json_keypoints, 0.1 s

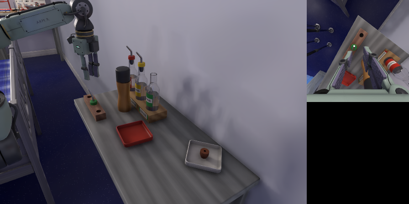R 618 247 979, 0 1 -100, 95 31 1, 30. Base. Camera 240 -468 1321, 62 59 -52, 70 -71 3
{"arm": {"points": [617.5, 246.2, 1098.8, 594.2, 239.7, 978.7, 641.9, 255.2, 979.0]}, "base": [0.0, 0.0, 0.000]}

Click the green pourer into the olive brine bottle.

{"arm": {"points": [605.6, 236.3, 1073.0, 580.7, 232.4, 953.0, 630.3, 239.7, 953.0]}, "base": [0.0, -0.1, 0.000]}
